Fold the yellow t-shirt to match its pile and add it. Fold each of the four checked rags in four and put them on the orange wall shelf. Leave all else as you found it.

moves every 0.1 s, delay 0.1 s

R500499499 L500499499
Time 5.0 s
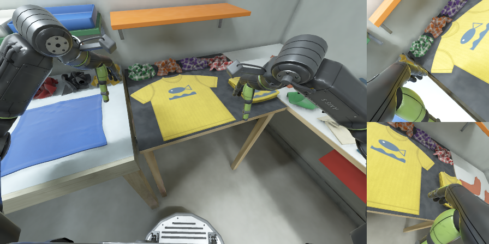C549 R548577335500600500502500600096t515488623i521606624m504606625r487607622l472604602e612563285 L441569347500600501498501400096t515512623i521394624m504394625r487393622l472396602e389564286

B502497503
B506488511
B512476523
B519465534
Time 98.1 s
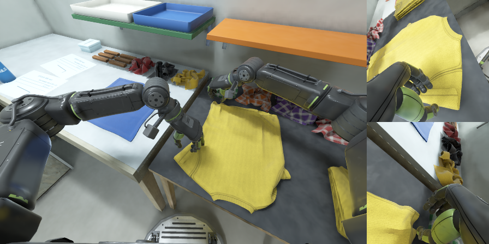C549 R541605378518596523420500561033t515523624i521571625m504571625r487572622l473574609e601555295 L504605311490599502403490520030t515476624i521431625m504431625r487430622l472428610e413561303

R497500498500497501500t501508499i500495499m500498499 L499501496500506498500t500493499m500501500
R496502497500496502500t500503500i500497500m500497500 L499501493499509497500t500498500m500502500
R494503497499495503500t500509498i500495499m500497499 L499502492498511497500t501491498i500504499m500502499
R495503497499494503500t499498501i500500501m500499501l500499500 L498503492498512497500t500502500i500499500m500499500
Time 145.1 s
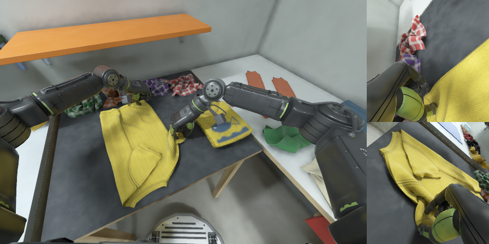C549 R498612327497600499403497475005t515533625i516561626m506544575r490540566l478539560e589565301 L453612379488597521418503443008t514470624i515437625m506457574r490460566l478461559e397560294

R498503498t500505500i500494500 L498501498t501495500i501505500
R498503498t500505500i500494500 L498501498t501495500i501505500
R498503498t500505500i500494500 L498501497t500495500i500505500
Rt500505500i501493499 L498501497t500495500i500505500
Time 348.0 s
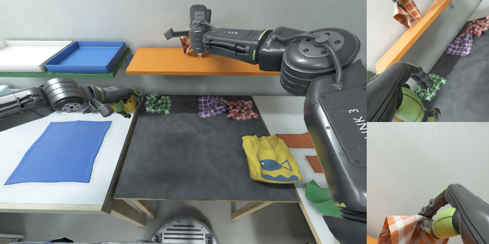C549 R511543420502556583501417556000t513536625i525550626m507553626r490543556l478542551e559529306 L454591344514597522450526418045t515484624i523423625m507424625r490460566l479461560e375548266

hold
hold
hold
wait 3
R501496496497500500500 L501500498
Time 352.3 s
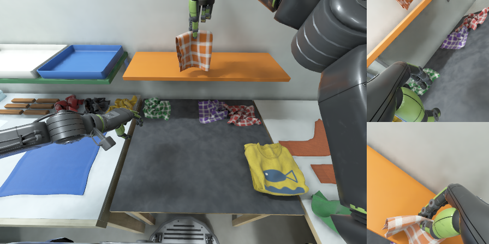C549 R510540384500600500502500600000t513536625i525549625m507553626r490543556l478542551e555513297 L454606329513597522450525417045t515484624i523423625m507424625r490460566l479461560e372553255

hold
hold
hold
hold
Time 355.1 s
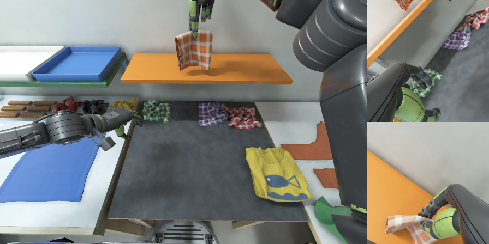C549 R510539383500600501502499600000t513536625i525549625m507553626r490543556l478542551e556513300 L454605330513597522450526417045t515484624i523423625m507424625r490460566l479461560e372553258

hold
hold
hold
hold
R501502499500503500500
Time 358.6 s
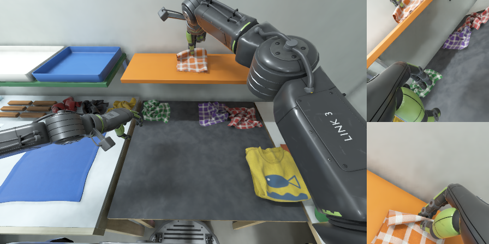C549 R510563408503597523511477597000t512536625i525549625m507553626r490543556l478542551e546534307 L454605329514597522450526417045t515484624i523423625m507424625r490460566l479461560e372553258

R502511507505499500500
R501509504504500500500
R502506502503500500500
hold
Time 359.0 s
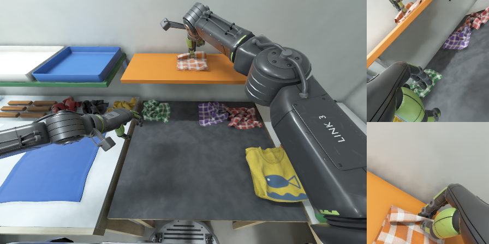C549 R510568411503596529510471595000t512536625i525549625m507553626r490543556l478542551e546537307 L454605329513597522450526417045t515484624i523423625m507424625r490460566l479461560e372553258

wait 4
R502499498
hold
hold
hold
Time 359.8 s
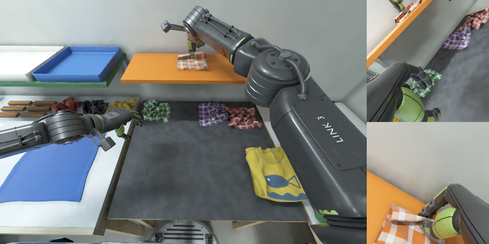C549 R510568412503596529510471595000t512536625i525549625m507553626r490543556l478542551e546537307 L454605329513597522450526417045t515484624i523423625m507424625r490460566l479461560e372553258

Rt504521492i496491496m498490495r500500501l500500501
Rt503510496i498501499m499499497r500499502
Rt503497499i500511500m499509499r500498505l501498505
Rt503492500i500515501m500512500r500498508l501497508
Rt502490500i500515500m500512500
Ri499508500m500506500r500499505
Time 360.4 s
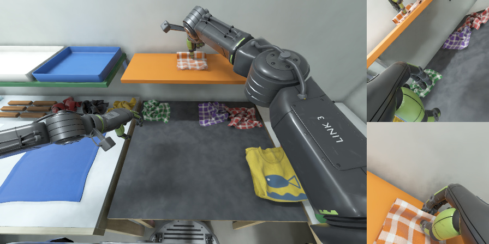C549 R510568412503596529510471595015t515532624i524561626m506563625r490541563l479539557e546537307 L454605329513597522450526417045t515484624i523423625m507424625r490460566l479461560e372553258

Rt500498500i499502499m500501500r500500502
Ri500499500r500500501
R502498498
R502497499
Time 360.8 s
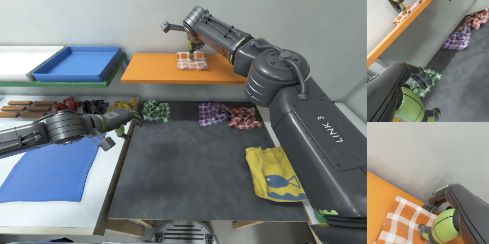C549 R511568412503596529510471595022t515528624i524565625m507566625r490540566l479539559e546537307 L454605329513597522450526417045t515484624i523423625m507424625r490460566l479461560e372553258

R501495499502500499500
R501493499504500499500
R502488498507500499500
R502482496509500499500e518496501
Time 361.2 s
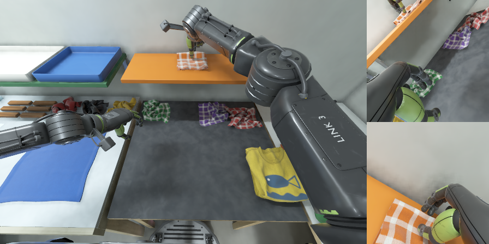C549 R510565412504594535510465593022t515528624i524565625m507565625r490540566l479539559e548535307 L454605329514597522450526417045t515484624i523423625m507424625r490460566l479461560e372553258

R502478492509500499500e520493500
R501476487509500500500
R501479482508500500500
R501486478506500500500
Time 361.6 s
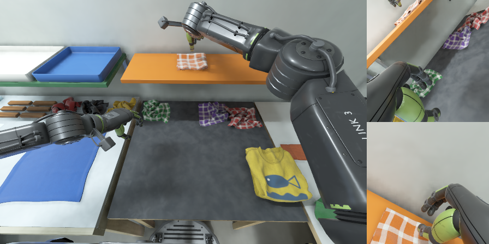C549 R510556408505588547509453588022t515528624i524565625m507565625r490540566l479539559e559531307 L454605329514597522450526417045t515484624i523423625m507424625r490460566l479461560e372553258

R501492480504500499500
hold
R501499497500500500500
hold
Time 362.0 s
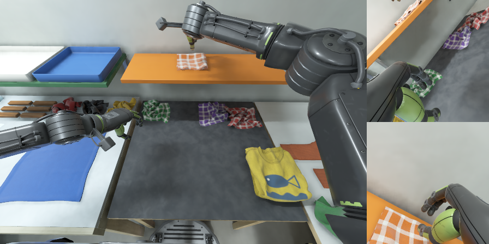C549 R510554404506586550509450586022t515528624i524565625m507565625r490540566l479539559e564529306 L454605330513597522450526417045t515484624i523423625m507424625r490460566l479461560e372553258

hold
hold
R503497484498499500500
R504495469496497500500e522490494
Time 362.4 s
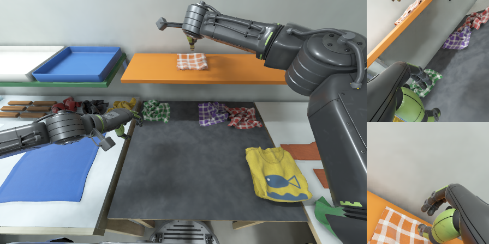C549 R510554401505587549508451587022t515528624i524565625m507565625r490540566l479539559e566528305 L454605329514597522450526417045t515484624i523423625m507424625r490460566l479461560e372553258

R505493463496496501500e527487491
R505494463495496501500e524488491
R504495463495496500500
R503495466495496500500
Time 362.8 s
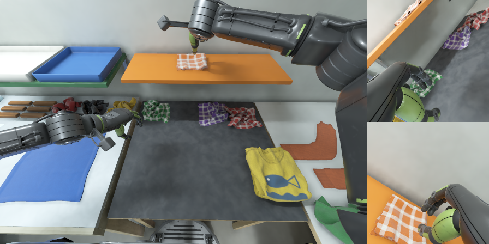C549 R512553384502590543503457590022t515528624i524565625m507565625r490540566l479539559e577523302 L454605330514597522450526417045t515484624i523423625m507424625r490460566l479461560e372553258

R502496479
R502498492
hold
hold
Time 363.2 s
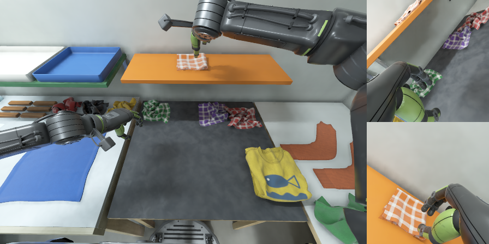C549 R512552381501591541502459591022t515528624i524565625m507565625r490540566l479539559e580522301 L454605330514597522450526417045t515484624i523423625m507424625r490460566l479461560e372553258

hold
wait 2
R500499499
hold
hold
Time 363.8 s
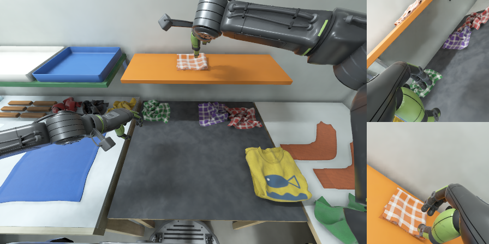C549 R512552381501591541502459591022t515528624i524565625m507565625r490540566l479539559e580522301 L454605330513597522450526417045t515484624i523423625m507424625r490460566l479461560e372553258

hold
R504499487499498500500t500494500i500506500m500506500 L504499500t500499500
R507500474499497500500t500491500i500509500m500509500 L507500500t500494500i500502500m500502500r500500499l500500499
R512501462500496500500e527496487 L511502501t500497500i500503500l500501500
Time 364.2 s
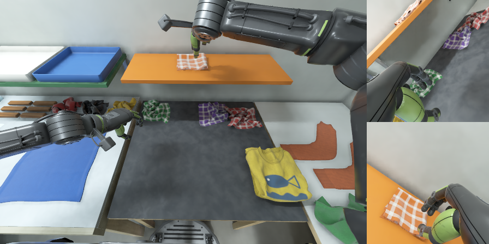C549 R513553376501592540500460592032t515523624i524570626m507570625r490540566l479539559e584522299 L456605330514597522450526417043t515482624i523423625m507424625r490460566l479461559e373554259

R515504455499495500500e531496484 L514503503501500500500t500494500m500503500l500500499
R517508454498494500500e533501483 L516504504t500501500i500499500m500499500l500500501
R518511460498494500500e531505484 L518505505i501500500m500500501
R519513470498494500500e529508484 L519506506501500499500r500500501
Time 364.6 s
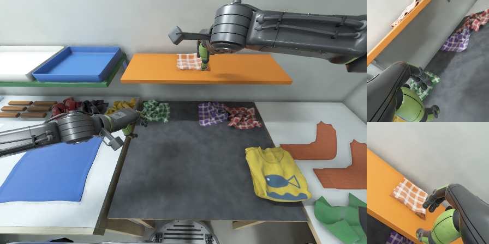C549 R519556358497592539492461592040t515519624i524574626m507574625r490540566l479539559e597522292 L462608332514596523450527417040t515480624i523425625m507425625r490460566l478461560e375556267

R520515478498494500500 L520506506502500499500i500501500m500501500
R522521483498494500500 L523507506
R524526486499494500500 L526508506502500499500
R526532488499494499500 L528509507502500499500
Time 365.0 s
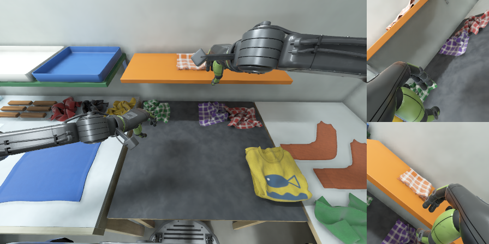C549 R528565350494593537484463591040t515519624i524574626m507574625r490540566l479539559e609528285 L471611335515596525451529418040t515481624i524426625m506426625r490460566l478461560e381560276

R527536489499494499500e527521479 L529510508502500499500
R528539491499494500500 L530511508502500499500
R528541492499494500500 L530512508502500499500e526514524
R527541493499494500500 L529512509502500499500
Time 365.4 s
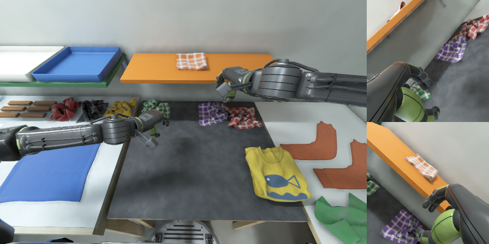C549 R538580347492593535477464590040t515519624i524574626m507574625r490540566l479539559e620539275 L482615339517595527451531419040t515481624i524426625m506426625r490460566l478461560e390567286

R526540496499494500500 L528511510502500499500
R525539498499495500500 L526511510502500499500
R524537500500495500500 L524511511502500499500
R523535503501495500500 L522511512
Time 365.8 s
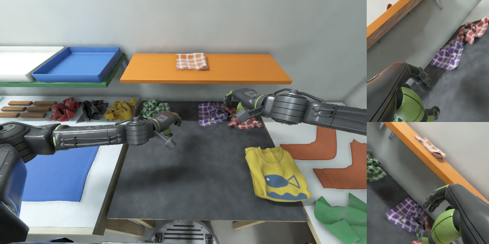C549 R549598346489594533469465589040t515519624i524574626m507574625r490540566l479539559e627548266 L494621344518594529451534419040t515481624i524426625m506426625r490460566l478461560e400573293

R523535507501496500500 L521511513502500499500
R522535510501496500500e502510496 L520511514e522509511
R522535513501496501500e500510500 L519511515e523507511
R522535516502496501500e498513504 L519511516501500499500e523507509
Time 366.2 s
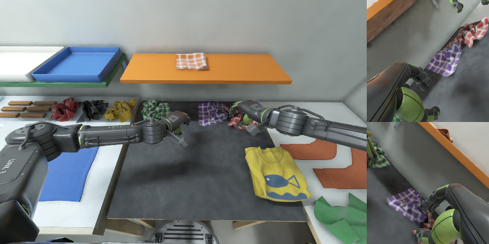C549 R559613350486593533463464586040t515519624i524574626m507574625r490540566l479539559e628553263 L503626350518593530452536420040t515481624i524426625m506426625r490460566l478461560e410577298

R521534517502496500500e495515508 L517511516502500499500
R516527515501497500500e495513508 L513508513
R511519511501498500500 L509506508
R505509505 L504502504
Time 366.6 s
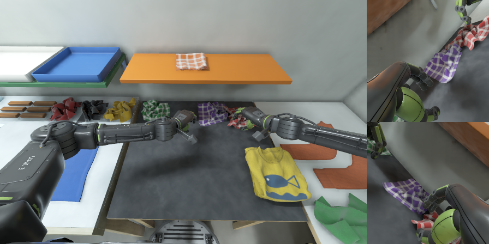C549 R567628357483593533458463583040t515519624i524574626m507574625r490540566l479539559e626559265 L511631357519593532452537420040t515481624i524426625m506426625r490460566l478461560e417580300

L500500500
R499498499500500500500
R499498499
hold
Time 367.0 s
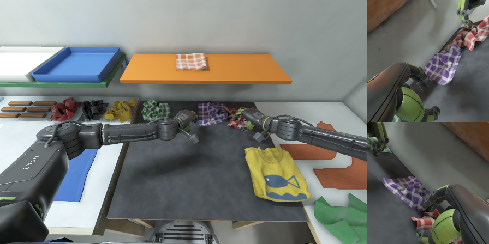C549 R568629357483593533458463583040t515519624i524574626m507574625r490540566l479539559e626559266 L511631357519593532452537421040t515481624i524426625m506426625r490460566l478461560e418581300

hold
hold
R498498500
R497498500 L498498500
hold
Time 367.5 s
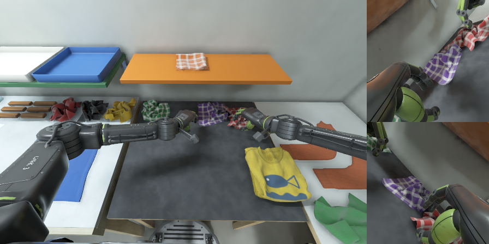C549 R567629358483593533458463583040t515519624i524574626m507574625r490540566l479539559e626559266 L511631357519593532452537421040t515481624i524426625m506426625r490460566l478461560e418580300

hold
L498499499
hold
R497499502 L501500501
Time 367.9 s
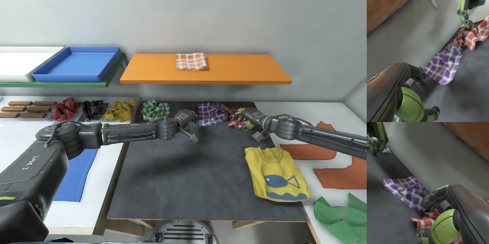C549 R567629358483593533458463583040t515519624i524574626m507574625r490540566l479539559e626559266 L511631358519593532452537421040t515481624i524426625m506426625r490460566l478461560e417580300

R492500511501499500500 L507501507
R487502521501498500500 L514502514500501500500
R482505530501497501500 L520503522500503500500
R479506534501497501500 L523504525500503500500
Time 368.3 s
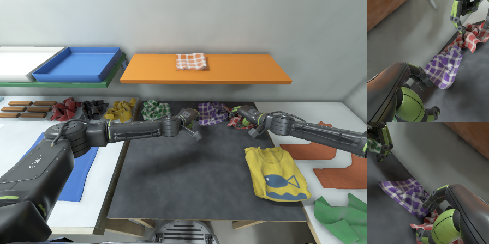C549 R561631368481592534456461581040t515519624i524574626m507574625r490540566l479539559e621561274 L518633365520593531450537422040t515481624i524426625m506426625r490460566l478461560e424580302

R479507533501496500500 L522505524501503500500
R482506529502496500500 L519505520501503499500
R484506524502497501500 L515505516500503499500
R487508518502497501500 L513506513500502500500e524496505
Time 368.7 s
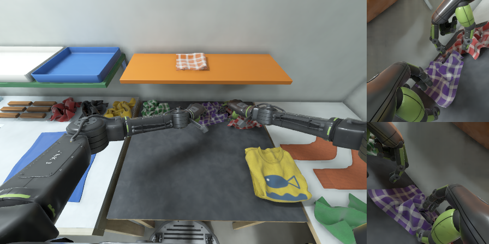C549 R555634379479592534452460578040t515519624i524574626m507574625r490540566l479539559e610564286 L525636373521593530447537424040t515481624i524426625m506426625r490460566l478461560e436580305

R490508514502496501500 L510506510501502500500
R494509509 L506507506501503500500
R497509504501498500500 L502507503
R498510501501498500500 L500508500
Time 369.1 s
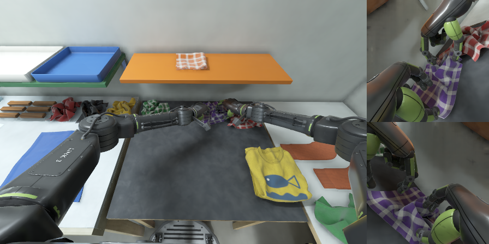C549 R552639384476591535448458575040t515519624i524574626m507574625r490540566l479539559e604567290 L529639377522593530444537426040t515481624i524426625m506426625r490460566l478461560e442579305

R499511499 L500508498
R499511499 L499508498
R500509499 L499507499
R499505499 L499506499
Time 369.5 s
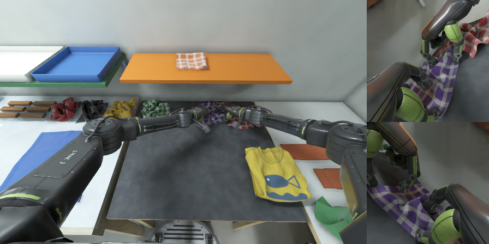C549 R552643384476591535448458574040t515519624i524574626m507574625r490540566l479539559e602572290 L529643377522593530444537426040t515481624i524426625m506426625r490460566l478461560e444582304

R499503499 L499503499
R499501499 L499501499
hold
hold
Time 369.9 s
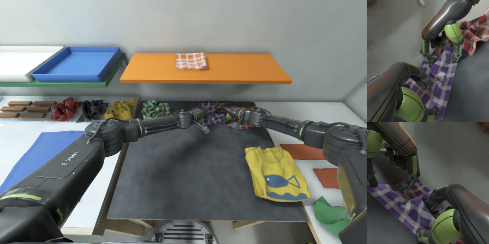C549 R552644385476591535448458574039t515520624i524574626m507574625r490540566l479539559e602573290 L529644377522593530445537426039t515480624i524426625m506426625r490460566l478461560e444583305

Lt500501501
hold
Rt500498501 Lt500502501
hold
R495500496t500497501 L495501497t500503500
R490501493t500497500 L490501495499501500500
R485501489499500499500 L485500492t500504500
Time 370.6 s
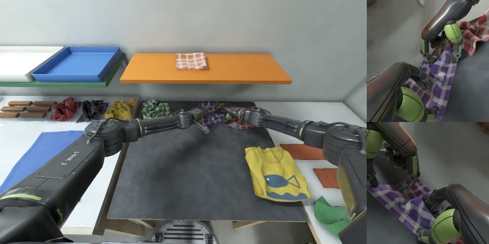C549 R551644384476591535448458574038t514521625i524574626m507574625r490540566l479539559e602573290 L528644376522593530444537426037t515478624i524426625m506426625r490460566l478461560e442583305

R482501485t501496500 L481500489499500501500
R480500483499500499500 L479500487t500504500
R480500482498500499500 L480500487499500501500t499504501
R481501482498500499500t501496501 L481501486498500501500t499504501e481496498
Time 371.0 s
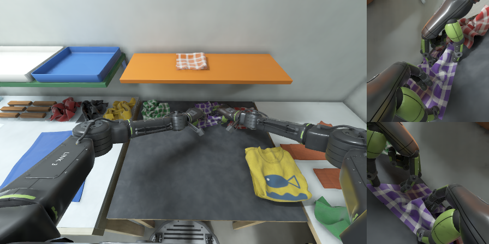C549 R544644378477591533448460575039t514520624i524574626m507574625r490540566l479539559e604573288 L521644372521593529444536425039t515480624i524426625m506426625r490460566l478461560e433583303

R482501482498500499500 L482501486e481495498
R483501482498499499500t502496500 L482501485499501501500e481497497
R482501481498499498500 L482501484498501502500t500504500
R483501480498499498500 L482501484
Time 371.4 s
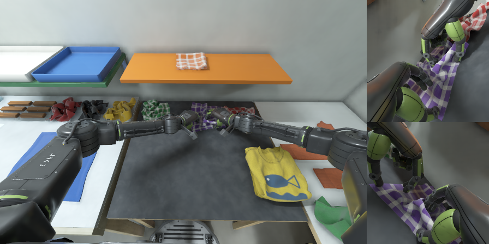C549 R537644371479593531446463576040t515519624i524574626m507574625r490540566l479539559e605574287 L514644366520594527443533425039t515480625i524426625m506426625r490460566l478461560e424581302

R483502480 L483501483498501501500
R484502479498499499500t501498501 L484502482498501501500
R484502479498499499500 L485501482499501501500
R485501479498499499500 L485501482499501501500
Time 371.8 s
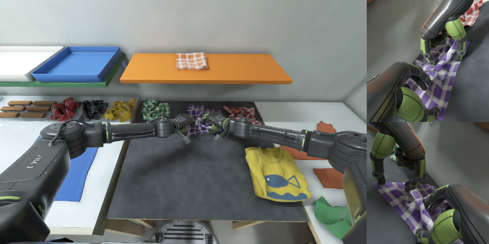C549 R530644363480594528445466576040t515519624i524574626m507574625r490540566l479539559e606575286 L507644359519595524441531425040t515481624i524426625m506426625r490460566l478461560e417580299

R485502478498499498500 L485501482498501501500
R485502478498499498500 L486501482498501501500
R486502478498499499500e498503500 L486501482499501501500
R487502479499499499500t501497500e499503499 L487501481499501501500
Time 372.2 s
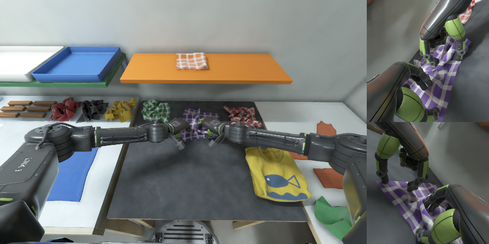C549 R524644354482595525443469576040t515519625i524574626m507574625r490540566l479539559e606576285 L501644352518596522440528425040t515481624i524426625m506426625r490460566l478461560e410580296

R487502478499499499500e499505498 L487502481499501501500t501502500
R487502477e499506498 L488502480499501501500
R487502477499499500500e499507498 L488501480499501501500
R488502477 L488501480499501501500
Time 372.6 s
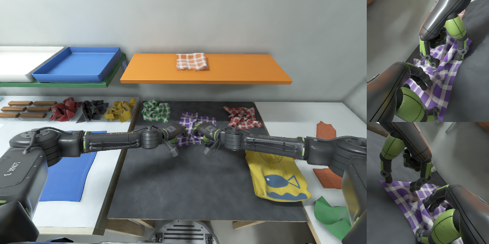C549 R518645345482596524442470576039t515520624i524574626m507574625r490540566l479539559e606578285 L496644343517596520438526426040t515481624i524426625m506426625r490460566l478461560e404580293

R488502477499499499500 L488501479499501501500
R489502477499499499500 L489501479499501501500
R489502477499499500500t501496501 L490501480499501501500e489497492
R491502480499499500500 L492501482
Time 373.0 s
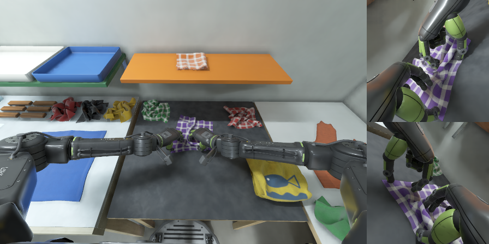C549 R514645337483596523440472575039t515520624i524574626m507574625r490540566l479539559e606581283 L492644336516597519437525426040t515481624i524426625m506426625r490460566l478461560e398579289

R494502485 L494501487t500503501
R497502491t501495500 L496501492
hold
Lt499503501
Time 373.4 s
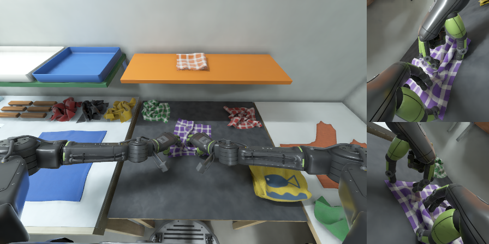C549 R512645332483596522440472575040t515520624i524574626m507574625r490540566l479539559e606582283 L490645332516597519437524426039t515480625i524426625m506426625r490460566l478461560e396579287

hold
R500501498t501495501 Lt499504500
R500498498
R500494499
R501489499
